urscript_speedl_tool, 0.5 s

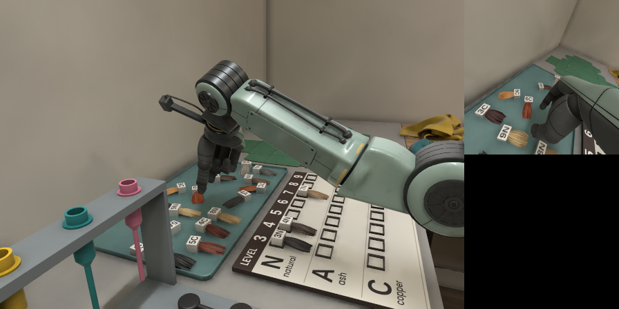R -65 281 659, -28 96 5, 28 3 96, 23, tips 19 27 148, 20 85 150, 8 52 90, -14 48 79. Base. Camera 1149, -1 32 95, 100 3 0

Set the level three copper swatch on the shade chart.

speedl(in_tool([0.191, -0.052, 0.082, -0.03, 0.00, -0.09]), a=5)
rq_move(205)
set_thumb([0.000, 0.000, 0.000])
set_index([0.000, 0.000, 0.000])
set_middle([0.000, 0.000, 0.000])
set_ring([0.000, 0.000, 0.000])
set_base([0.000, 0.000, 0.000])
